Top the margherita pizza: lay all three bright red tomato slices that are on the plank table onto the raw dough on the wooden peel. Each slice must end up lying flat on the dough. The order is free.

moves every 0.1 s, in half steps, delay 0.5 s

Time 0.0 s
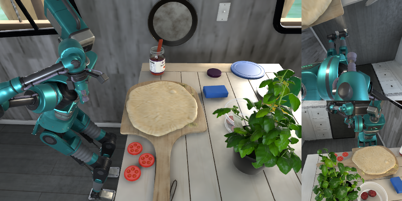C541 R438619391500600500492500400040e381592355

hold
R501500498
R505500491502502499500
R511502476506508495500
R520506462507512490500
R526512449510514488500e496542480
R532518437512518489500e499550477
R539528428511520491500e509560471
R544540424511520493500e519566470
R551550423510520495500e528568471
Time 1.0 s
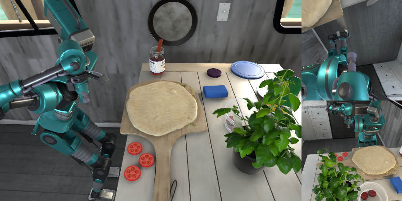C541 R439619389502600502489502401040e381594353

R556558427507518498500e540566472
R560566435503516503500e551560476
R561570445500512508500e558552480
R562570454495510509500e559542485
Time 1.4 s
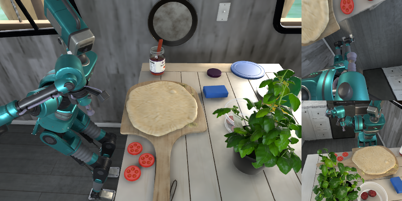C541 R446623375511599510477512403040e381606348

R560564462491508510500e560532487
R553554470486506510500e560520495
R545544476486504512500
R537534480486504510500
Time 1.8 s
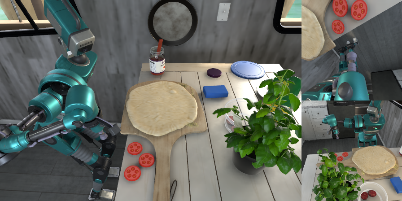C541 R458636359514598515464519409040e389621342

R528524483488502507500
R517516491491502503500
R507508496e510498501
R502502499e502496499
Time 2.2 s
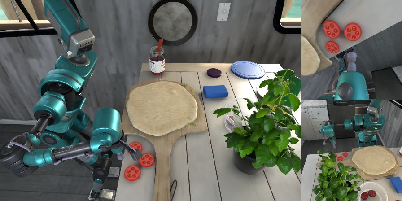C541 R471650350506599509458511410040e403628339

Re501496498
hold
hold
R500518500500500500460
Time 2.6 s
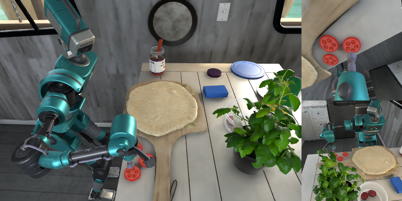C541 R478656347500600500455500411040e411630339

R500536500
R500542500
R500536500
R500528500
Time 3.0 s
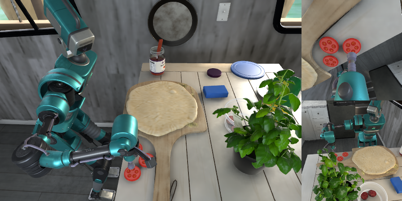C541 R478656347500600500455500411040e411629339

R500522500
hold
hold
R500490500
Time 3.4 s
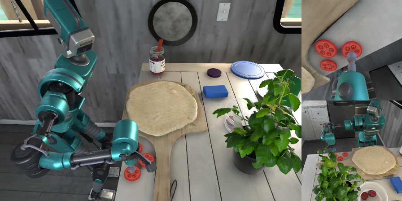C541 R478663347500600500455500411000e410630339

R500476500
R503460505
R505450510
R509456513499500502500
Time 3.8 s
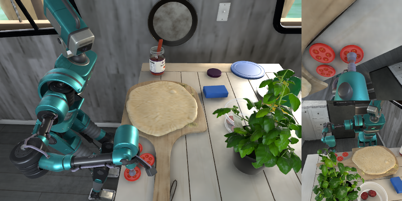C541 R478667347500600500455500411000e409630339

R510470516
R507484511
hold
hold
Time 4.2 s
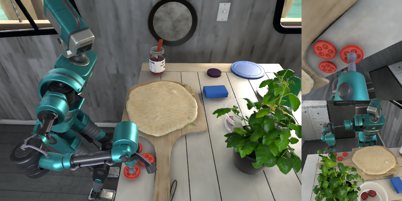C541 R478662347501600500455501411000e410630339

hold
R515494527
R529488555
R542488574
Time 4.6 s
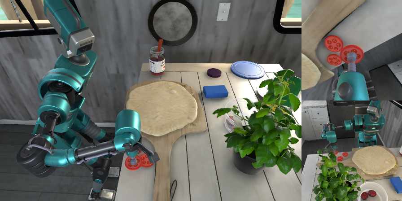C541 R480655350500600500455500411000e414630339

R549490586
R552494591e577502523
R552498591e577492530
R552498591e572484532
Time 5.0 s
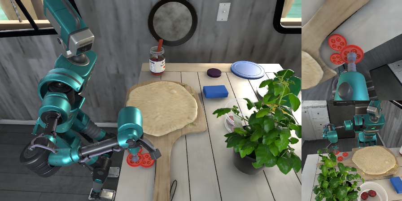C541 R482654354500600500455500411000e416630340

R552500591e570478538
R550500590e570478544
R552500591e568478550
R552500591e567482556
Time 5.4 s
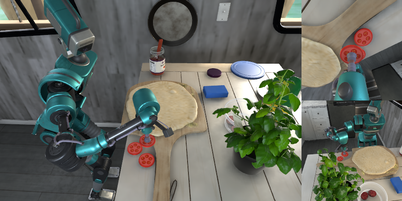C541 R493652373500600500455499411000e432631344

R550498590e563480561
R548500588e559482566
R548502584e554486569
R541514571e543502559
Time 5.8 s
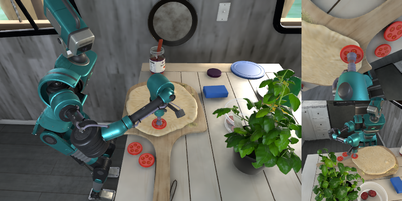C541 R506652396499600500455499411000e453626356

R533528556e532510547
R521536536
R509540517
R502536507
